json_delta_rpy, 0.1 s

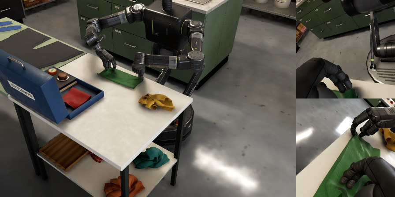R 468 -148 19, -1 4 -100, -14 99 4, 35, tips 15 22 124, 24 72 125, 6 72 125, -10 40 64, -22 40 57. L 419 71 20, -4 -3 -100, 76 65 -5, 24, tips 15 -28 124, 23 -66 125, 6 -67 125, -10 -40 66, -21 -39 59. Base. Camera 1655 989 1044, -65 -45 -61, -59 81 3

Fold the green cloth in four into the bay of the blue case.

{"right": {"position": {"x": 0.4, "y": -1.1, "z": 0.1}}, "left": {"position": {"x": -1.6, "y": -1.6, "z": 0.2}, "grip": 0.24}}
